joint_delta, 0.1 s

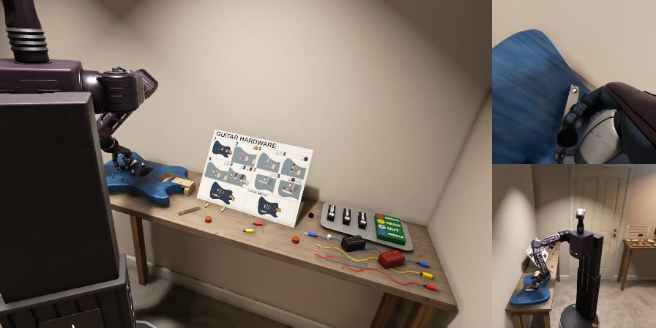R joints 87 16 -136 98 52 -75 152, 475 -120 83, 0 0 -100, 64 -77 0, 29, tips 12 18 104, 20 60 105, 5 60 105, -9 34 55, -18 33 50. Torso joints 839. Base. Camera -713 -203 657, 83 -35 -44, -36 -93 7

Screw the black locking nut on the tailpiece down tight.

R498570494570325560366500t500500500i500500500m499500500r500500500l500500500 B500500500
